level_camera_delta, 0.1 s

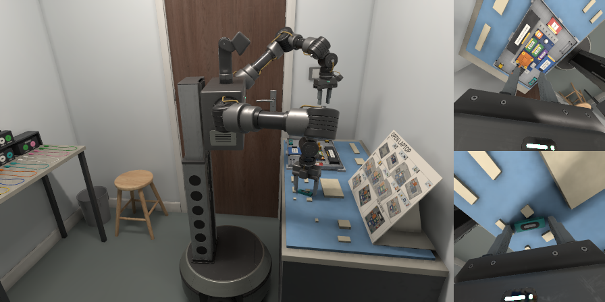R 316 676 1083, 0 100 0, 82 0 -57, 75. L 487 386 1466, 0 100 1, -96 1 -28, 38. Base. Camera 1509, -2 40 92, 100 4 0

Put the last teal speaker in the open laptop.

R500500500500500500480 L500500500 B500500500
